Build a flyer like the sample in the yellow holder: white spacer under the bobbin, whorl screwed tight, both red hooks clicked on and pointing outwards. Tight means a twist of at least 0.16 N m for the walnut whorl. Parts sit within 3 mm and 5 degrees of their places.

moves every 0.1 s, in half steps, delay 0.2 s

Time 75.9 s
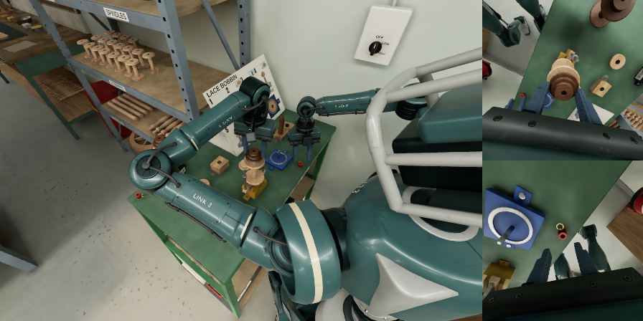C548 R555666398502597474600500509043e621594385 L506629372501600500407500536048e451590322

L500502500499396499500
L500502500499388499500e500488494
L500500500500386497500
L500498500500388497500
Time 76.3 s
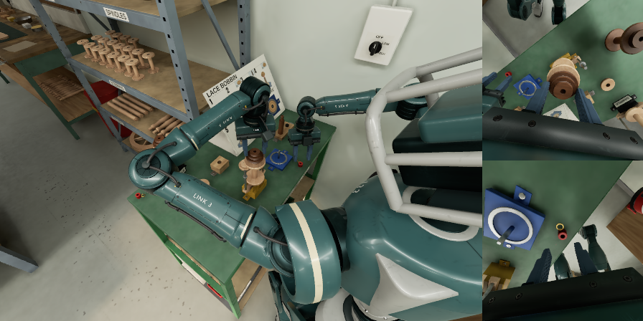C548 R555666398502597474600500509043e621594385 L506629372501600500402501480048e451590322

L500500500499388499500
L500500500499388499500e503486497
L500500500500388500500
L500500500500388500500
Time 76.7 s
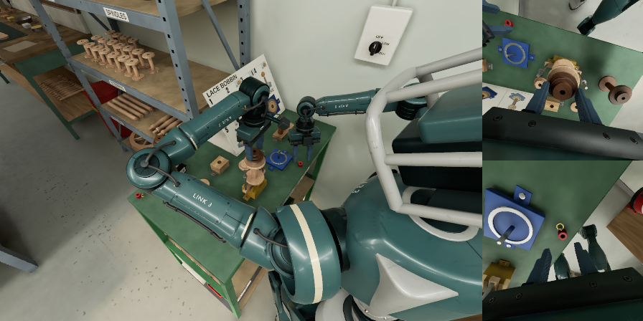C548 R555666398502597474600500509043e621594385 L506629372501600500449501414048e451588321

L500500500499388499500e503488497
L500500500499388499500
L500500500500388500500
L500500500500388500500e502484494
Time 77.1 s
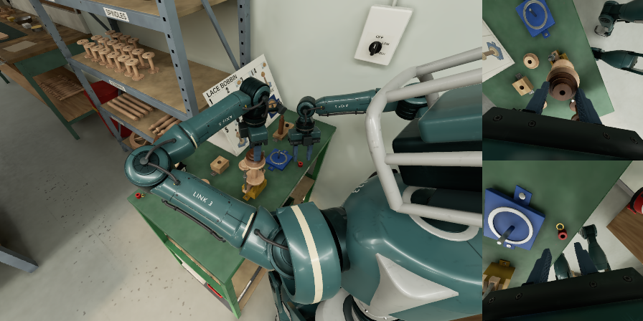C548 R555666398502597474600500509043e621594385 L506629372501600500530500405048e452585320

L500500500500386497500
L500500500500386497500
L500500500499388499500
L500500500499388501500e505482497
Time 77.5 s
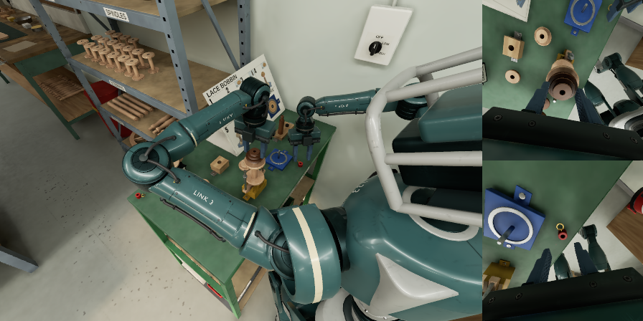C548 R555666398502597474600500509043e621594385 L506629372501600500591499458048e452582319

L500500500500388500500
L501500499499388499500
L500500500499388499500
L500500500500388500500e505482494
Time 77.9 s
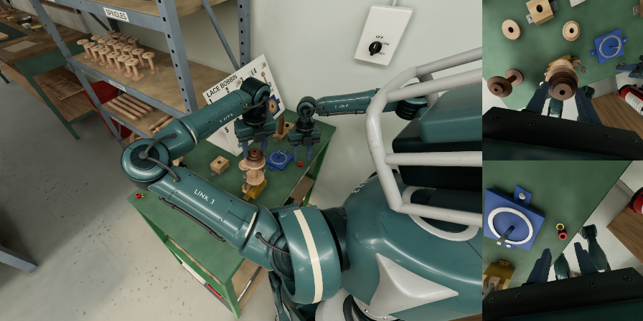C548 R555666398502597474600500509043e621594385 L506629372501600501592499539048e453579318

L500500500500392500500
L500498500499414499500
L500500500499438499500
L500500500500468500500
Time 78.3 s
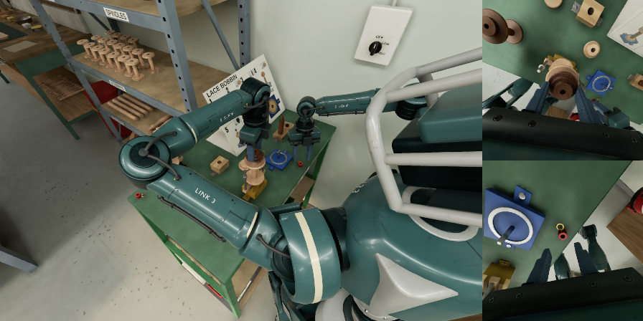C548 R555666398502597474600500509043e621594385 L506629371501600501534499594048e454576317

L500500500500490500500
hold
L500500500500500500500
hold
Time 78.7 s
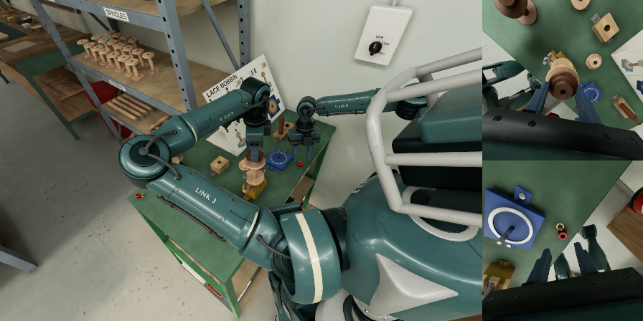C548 R555666398502597474600500509043e621594385 L506629371501600500506500600048e454576317

L500500500500500500460
L500500500500500500460
L500500500500500500460
L500500500500500500490
L500502500500500500490
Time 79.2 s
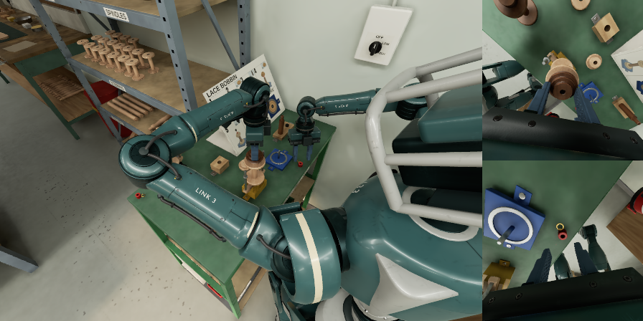C548 R555666398502597474600500509043e621594385 L506629372501600500506500600044e454576317

L501502501500500500466
hold
hold
hold
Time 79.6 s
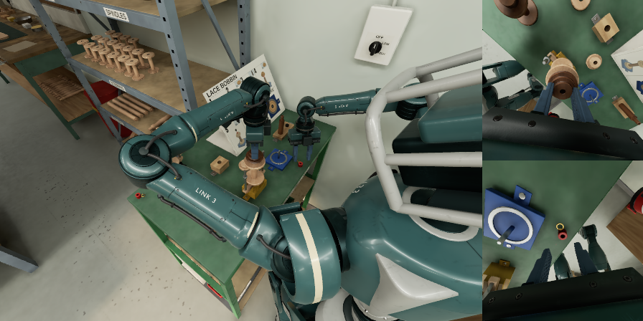C548 R555666398502597474600500509043e621594385 L506629371501600500506500600032e454576317

hold
L500502500500530500500
L500502500500562500500e497504500
L500502500500586500500
L500502500501600501500
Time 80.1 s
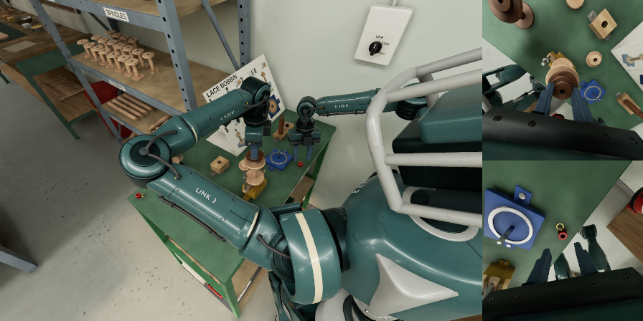C548 R555666398502597474600500509043e621594385 L506629371500600500520500598032e454576317

L499502501501608501500
L499502501501610501500e496512502
L500502503503610500500
L501502501503610500500
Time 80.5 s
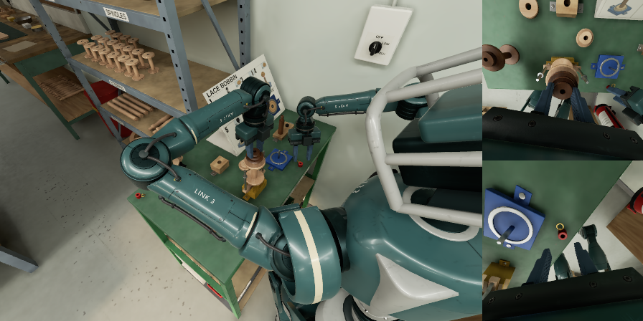C548 R555666398502597474600500509043e621594385 L506629371500600500581500559032e453579318

L500502503501610501500
L500502503501608501500e497510503
L500502503501608499500
L500502500503610500500
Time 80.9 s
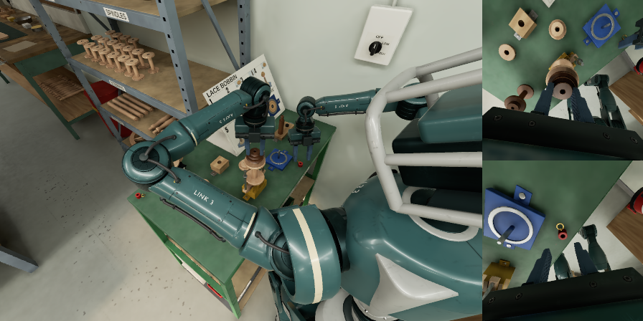C548 R555666398502597474600500509043e621594385 L506629371500600500598500481032e452582319

L500502500501610501500e496510502
L501502501501610501500
L500502503501610501500
L500502503501610501500e497508500
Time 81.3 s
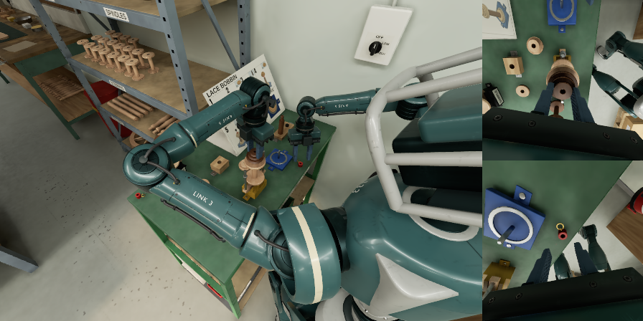C548 R555666398502597474600500509043e621594385 L506629371501600500554500416032e452584320

L499502501503608500500
L501502501503608500500
L500502500501610501500
L500502503501606501500
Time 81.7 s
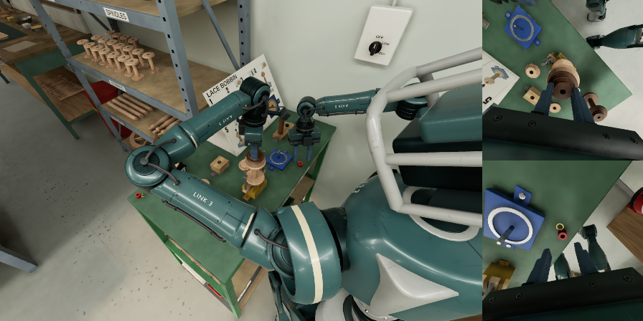C548 R555666398502597474600500509043e621594385 L506629371501600500477500403032e452586321

L499502501503588500500e499506499
L500502500503568500500
L500502500501558499500
L500502500500556500500
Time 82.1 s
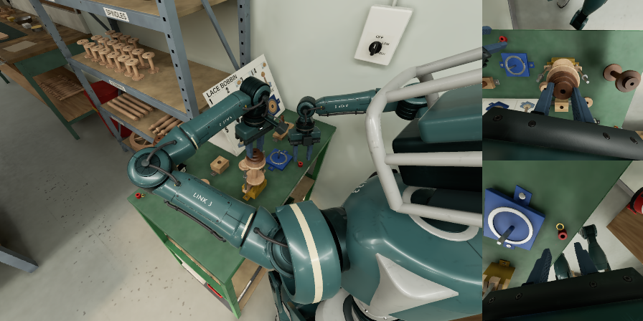C548 R555666398502597474600500509043e621594385 L506629372500600500419500441032e452588322

L500502500500556500500
L500502500501552499500
L500502500501534499500
hold
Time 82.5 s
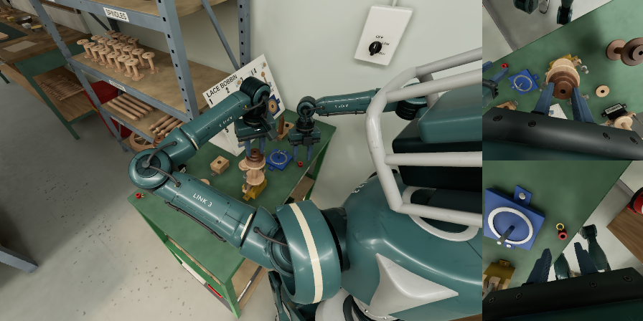C548 R555666398502597474600500509043e621594385 L506629372500600500402500479032e451590322

hold
hold
L501502499500508500500
L501502499500516500500
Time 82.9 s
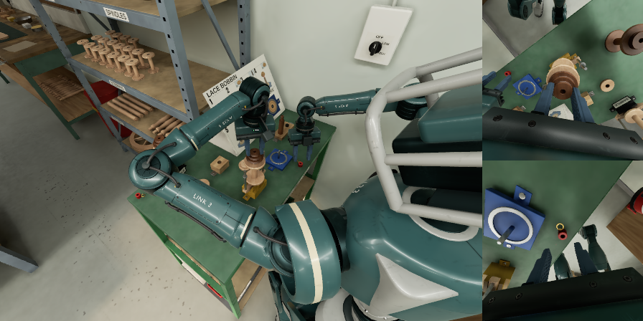C548 R555666398502597474600500509043e621594385 L506629372501600500401501489032e451590322

L500502500500520500500
L500502500500520500500e498494496
L500502500500520500500
L500502500500518500500
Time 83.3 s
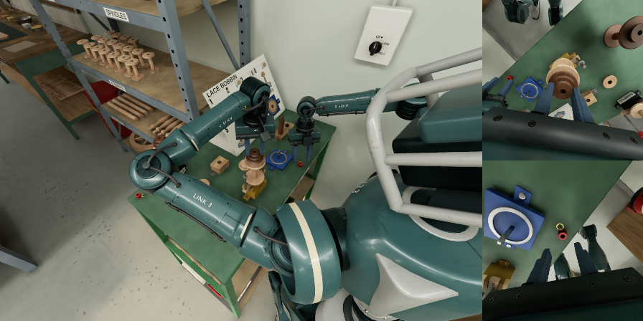C548 R555666398502597474600500509043e621594385 L506629372501600500400501499032e451591322

L500502500500512500500
hold
hold
R503512503500496500490 L500502500500502500516
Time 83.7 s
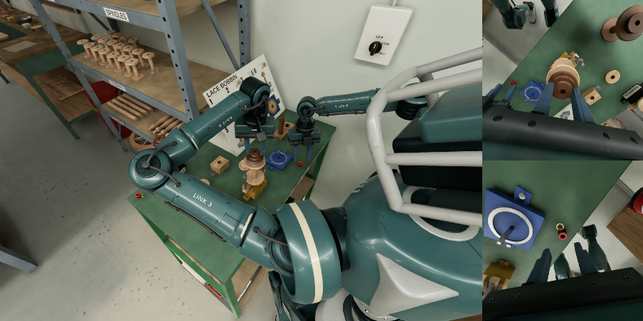C548 R555666398502597474600500509043e621594385 L506629372501600500400501509032e451590322

R505526507500494500500 L500498500
R505538507 L500482500
R503540503500498500500 L499460499501496499500
R500532500 L490434499501476499500
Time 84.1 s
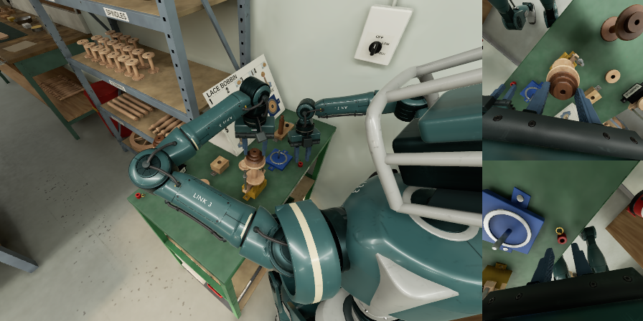C548 R556670399503597474599500512033e621596385 L506629372501600500400501510048e451590322

R500522500 L477422498500452500500
R500510500 L467446498500428500500
L462482498499412499500e490492475
L456502498499406499500e488496471
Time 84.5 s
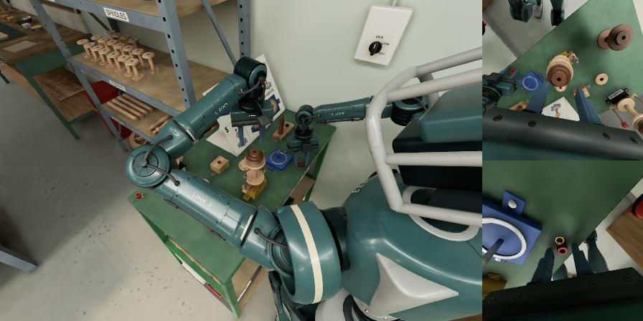C548 R556676399503597474599500512033e620600385 L503615371501600501401501485048e452585321

L456506498500406500500e488498471
R500500500 L457506500500404500500
L457506500499404499500
L456508498499404499500
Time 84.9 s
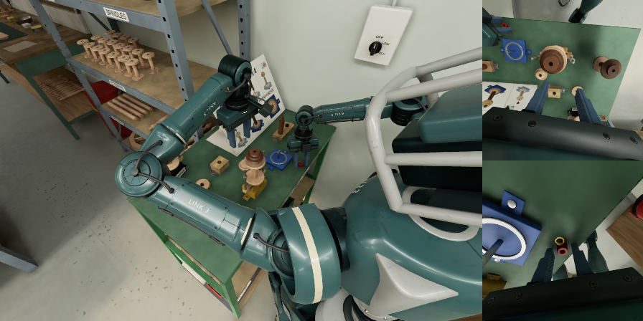C548 R556676399503597474599500512033e620600385 L494615371501600501434501425048e450584316

L456508498500404500500
L453506498499404501500e492502476
L450506499500406500500e491502474
L448508499500406500500e491504474
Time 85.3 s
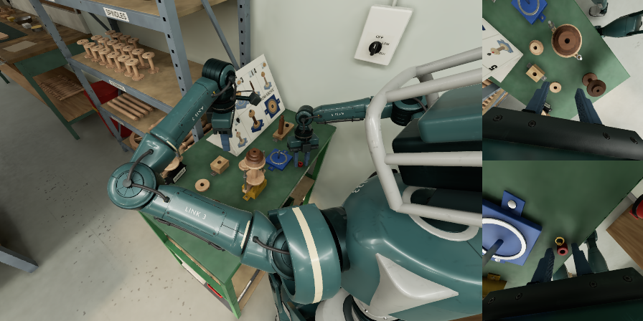C548 R556676399503597474599500512033e620600385 L484617371501600501499501400048e447586311

L445510499500404500500
L442508499500404500500
L440508498499406499500
L440510498500406500500
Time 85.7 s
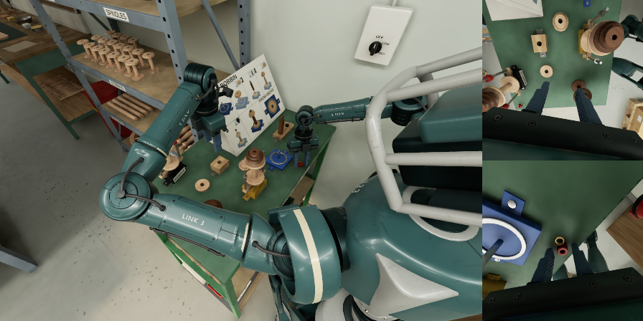C548 R556676399503597474599500512033e620600385 L473618370500600500565500424048e446587305

L440510498500404500500
L439508499500404500500
L438510498500406500500e496504486
L429512498499406501500e498500487
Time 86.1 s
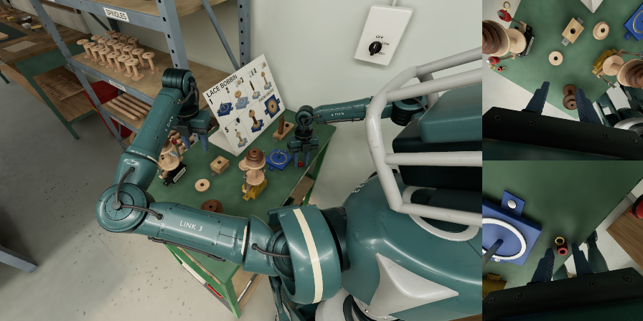C548 R556676399503597474599500512033e620600385 L460620370501600500599499485048e444590301

L419510498500404500500
L409512497500404500500
L401516497500406500500
L396516496500406500500
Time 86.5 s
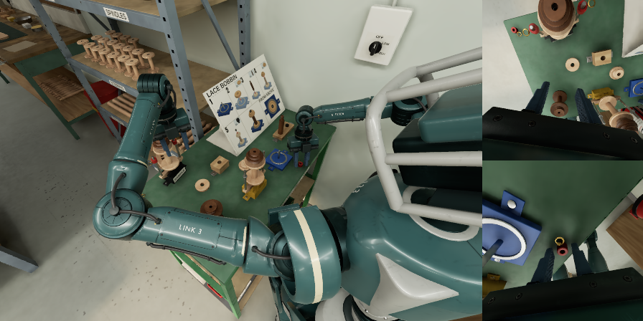C548 R556676399503597474599500512033e620600385 L444623369501600500585499553048e443591298

L392516498499408501500
L387520498499420501500
L384530498500436500500
L402558499501458501500
